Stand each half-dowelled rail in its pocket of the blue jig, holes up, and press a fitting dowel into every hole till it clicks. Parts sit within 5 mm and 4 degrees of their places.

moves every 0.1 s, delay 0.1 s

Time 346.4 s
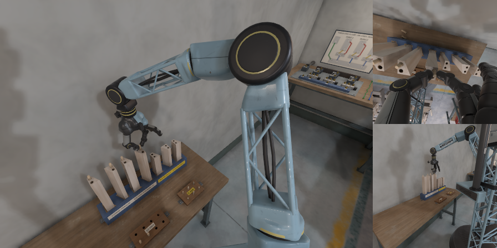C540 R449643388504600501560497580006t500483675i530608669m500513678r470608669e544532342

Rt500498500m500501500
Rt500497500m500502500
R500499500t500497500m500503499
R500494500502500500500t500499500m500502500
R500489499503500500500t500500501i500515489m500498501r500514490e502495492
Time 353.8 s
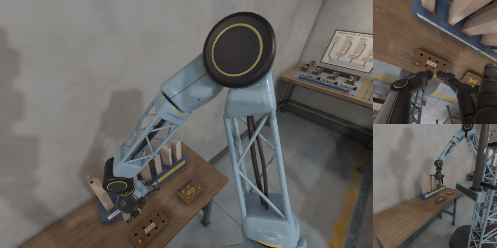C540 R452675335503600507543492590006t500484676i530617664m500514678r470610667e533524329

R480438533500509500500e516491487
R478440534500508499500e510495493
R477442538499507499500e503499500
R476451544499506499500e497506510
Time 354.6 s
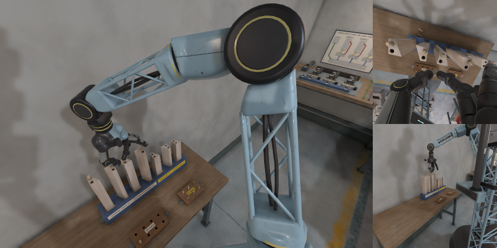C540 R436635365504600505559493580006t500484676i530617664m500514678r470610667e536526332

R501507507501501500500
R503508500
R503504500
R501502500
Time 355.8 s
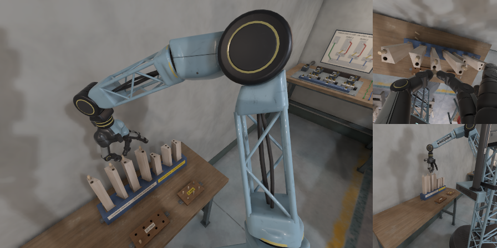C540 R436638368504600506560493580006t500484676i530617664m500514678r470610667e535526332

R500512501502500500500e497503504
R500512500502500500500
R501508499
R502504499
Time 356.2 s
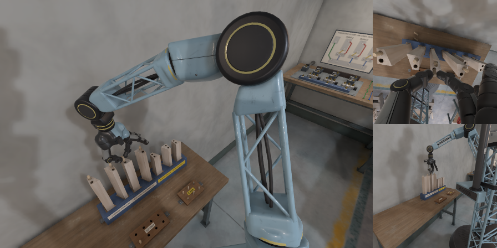C540 R436641368505600508560491580006t500484676i530617664m500514678r470610667e534527333

R501502500
hold
hold
hold
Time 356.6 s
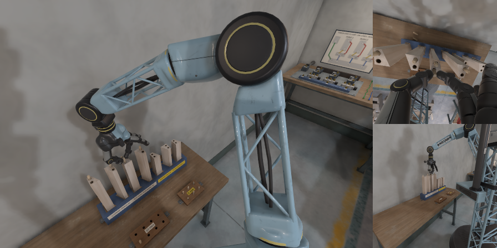C540 R436642368504600508560491580006t500484676i530617664m500514678r470610667e534527333

R500502500t500507497m500488495r500501500
R500503499t500514494i500499501m500479490r500498502
R500504499t500519491i500496503m500471485r500494504
R500504500t500514494m500478490r500494503
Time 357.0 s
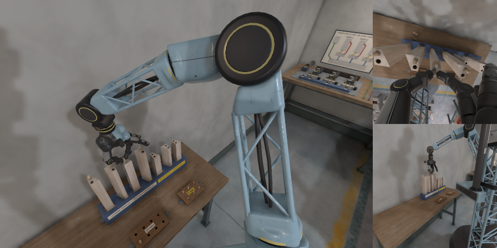C540 R436643368504600508560491580004t500485675i530616664m500513677r470610668e534527334

Rt500504499i500499500m500493498r500500499
R501501500t500499500i500503498m500501500r500505497
R501500500t500498500m500501500
Rt500498500i500501499m500501500
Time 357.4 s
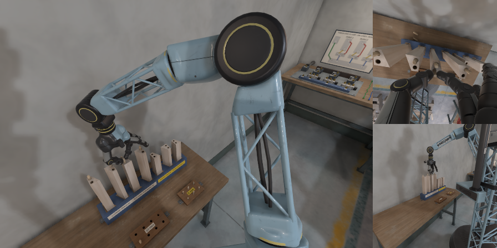C540 R436643368504600508560491579007t500484676i530615665m500514678r470609668e534527334

Rt500498500i500501500
Rt500496500m500503500
Rt500496500i500500501m500504500
R500498500t500497500i500500501r500501499
R500493500499500500500i500504497m500502500r500506495
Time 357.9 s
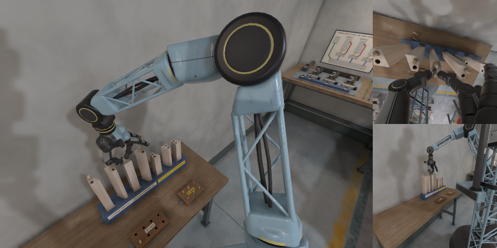C540 R436644368504600508560491580014t500480676i530617664m500517678r470611667e534527334

R501488501t500502500i500508493m500497500r500513490
R501486501498500500500t500504500m500495500
R500488501
Rt500504500m500495500
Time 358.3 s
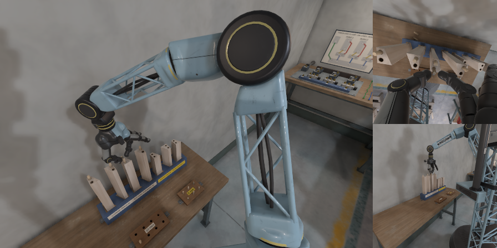C540 R436639368504600506560492580011t500481676i530622660m500515678r470623658e535526333

Rt500504500m500495500
Rt500504500m500495500
R500501500t500504500m500495500
R500504500t500504500m500496500e500503505
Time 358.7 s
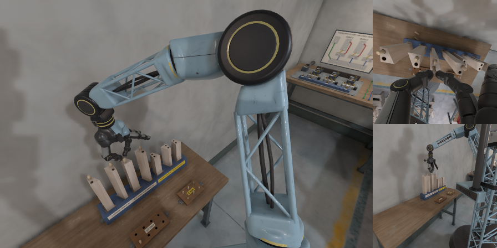C540 R436638368504600506560492580001t500486676i530622660m500510678r470624657e535526333

R500507500t500504500
R501510500t500501500m500497499
R501511499t500505498i500501499m500490496r500498502
R501513499t500504498m500491496r500496504
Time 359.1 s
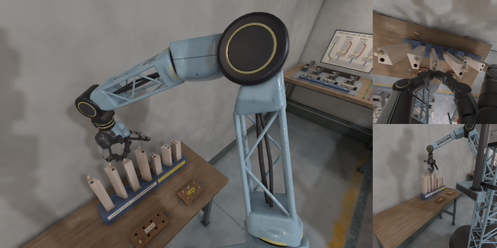C540 R436641368504600506560492580000t500488676i530622660m500508678r470624657e535527334

R501515500i500499500r500495504
Rr500497502
Ri500501499
Rr500498501
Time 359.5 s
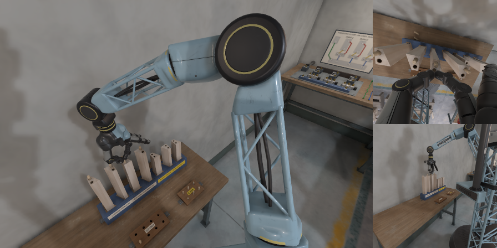C540 R436643368504600506560492580000t500488675i530617664m500508677r470619662e534528335

hold
R500506500r500498502
R500499500i500503498
R502493498t500502499i500502499m500495498
R505492492500501499500t500501500i500501500m500499500r500499500
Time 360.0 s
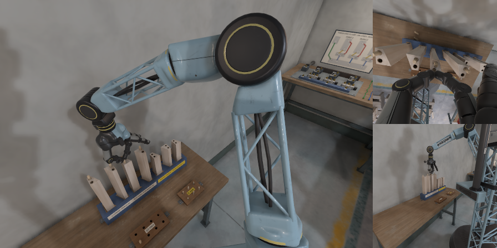C540 R436641368504600506560492580000t500488675i530619662m500506677r470618663e535527333

R509498482500503500500t500497500i500501499m500505500r500503497e506492488
R515511467500505500500t500493500i500503497m500509500r500505495e507488482
R520525456500505500500t500491500i500505495m500510500r500507495e505486478
R520538450501504500500i500505496e499489482
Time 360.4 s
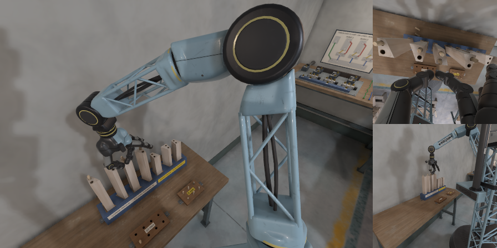C540 R441644359505600506564492577004t500485675i530620661m500512677r470620660e536524329

R515549451500503500500t500496501r500503498e491497492
R512556456500501500500e483504503
R509560459499499500500e476510511
R507561461499497500500r500501499e470514515
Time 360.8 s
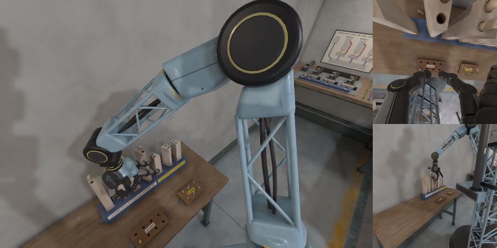C540 R446664340505600507566491575016t500479676i530625657m500518678r470624658e533522325

R506561462499496500500e464518516
R506559463e460519513
R506557464500497501500e456520510
R505554467500497501500e453521505
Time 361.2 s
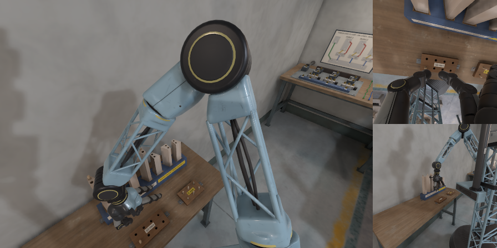C540 R449692323505600506562492578016t500479676i530624658m500519678r470623658e514531332

R505550470500497500500e453521500
R506538478e460514492
R507525487e470505485
R505512495e482498484
